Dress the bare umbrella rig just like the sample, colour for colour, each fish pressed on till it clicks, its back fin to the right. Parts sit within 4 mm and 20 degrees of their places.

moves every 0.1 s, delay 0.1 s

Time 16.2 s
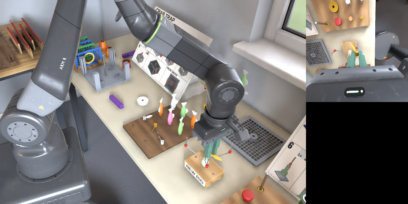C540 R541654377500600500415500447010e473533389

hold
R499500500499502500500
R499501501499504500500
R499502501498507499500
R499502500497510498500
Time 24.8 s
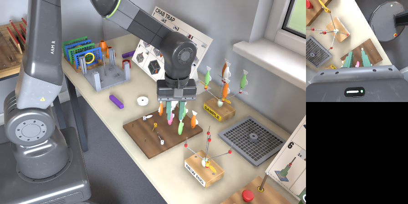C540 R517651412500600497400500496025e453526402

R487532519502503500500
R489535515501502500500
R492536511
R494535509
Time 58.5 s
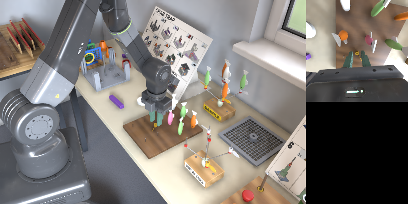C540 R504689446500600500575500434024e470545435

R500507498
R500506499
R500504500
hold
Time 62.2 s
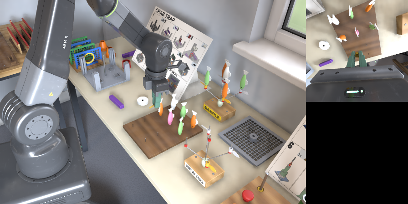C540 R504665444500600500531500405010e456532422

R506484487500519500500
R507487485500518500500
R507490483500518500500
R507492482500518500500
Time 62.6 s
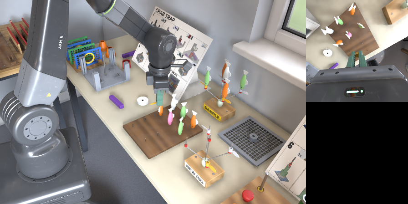C540 R507659439500600500504500400010e453529416

R507493481500518500500
R508493482500518500500
R508493482500519500500
R508493482500519500500
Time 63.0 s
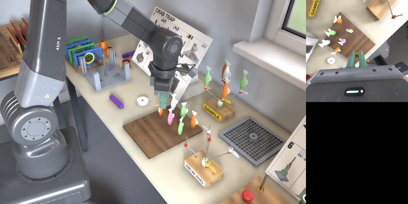C540 R511656431500600500476500403010e453528411

R508492483500518500500
R508492483500518500500
R508492482500518500500
R507492482499518500500
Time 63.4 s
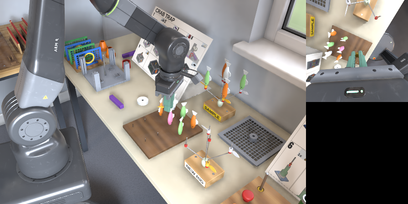C540 R514653425500600500453500412010e454527407

R507492482499519500500
R508493482500519499500
R508495481500518499500
R508496481500518500500
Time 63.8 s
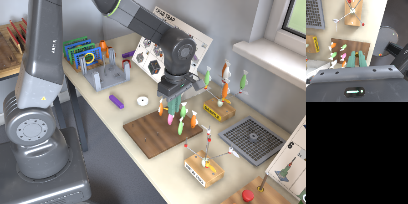C540 R517650417500600500431500428010e453526403

R509497481500518500500
R509498481500519500500
R508499482499519500500
R508500482499518500500
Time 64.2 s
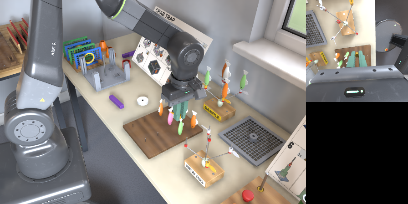C540 R522649408500600500412500453010e455526400

R509500481500517500500
R509501480500516500500
R508503481500513500500
R506508486500507499500
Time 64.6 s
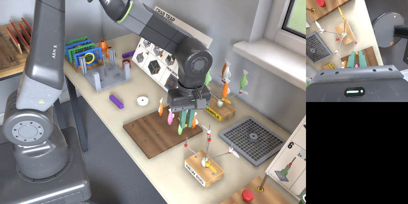C540 R526650400499600500403499476010e458527398

R504513491
R501514496
R499511499
R499508500
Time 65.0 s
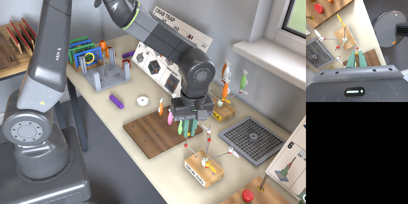C540 R528654397500600500402500480010e463529397

R499505499
hold
hold
hold
hold
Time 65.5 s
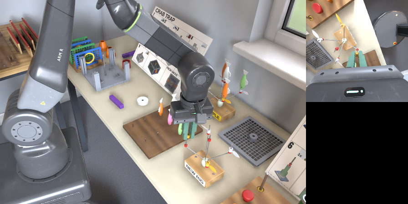C540 R528657396500600500402500480010e465530398

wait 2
R498500501
R497500501
R497501501
R498501501
hold
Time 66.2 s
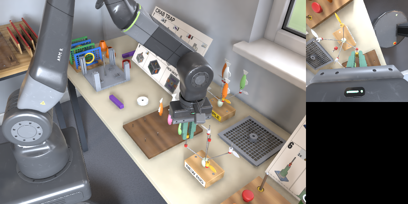C540 R527657397500600500402500480010e465530398

hold
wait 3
R500501500
hold
R500502500
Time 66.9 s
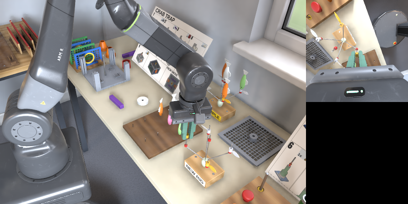C540 R527658397500600500402500480010e465530398

R499502499
R499502499
R499503500
R499504500
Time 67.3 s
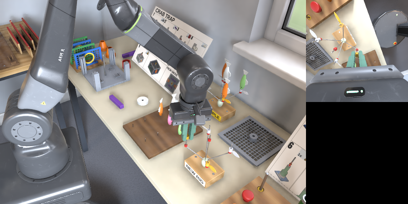C540 R527659397500600500402500480010e466530398

R499505500
R499504500
R499504500
R498504500
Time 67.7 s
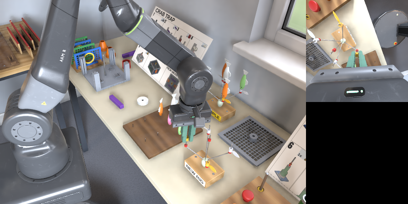C540 R527661397500600500402500480010e467531398

R498504500
R499504500
R499504500
R499504500
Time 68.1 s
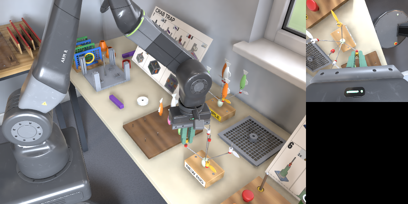C540 R527663397500600500402500480010e469532399

R499504500
R499504500
R499504500
R499503500
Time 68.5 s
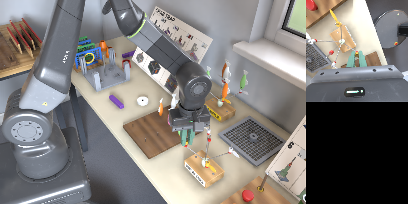C540 R527665397500600500402500480010e470533399

hold
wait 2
R499499500500500500521
hold
hold
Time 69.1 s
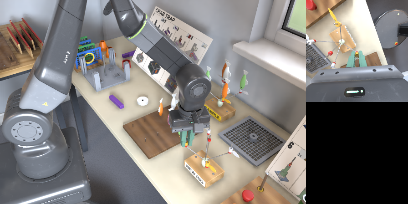C540 R527666397500600500402500480010e471533399

hold
hold
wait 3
R499496500
R499492500
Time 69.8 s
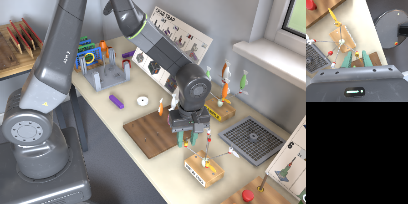C540 R527666397500600500402500480031e471533399

R499486499
R499480499
R499473501
R500471505500499500500
